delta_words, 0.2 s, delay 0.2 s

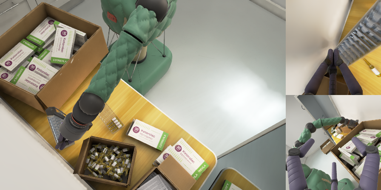R -323 567 750, 59 7 -81, -81 3 -59, 102. L -232 829 204, -52 77 -36, -13 35 93, 4. Camera 884, 7 89 45, 100 -8 0

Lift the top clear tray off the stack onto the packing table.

R right 0 tipaway 0 open 1 L left 1 down 1 near 4 ccw 5 close 1
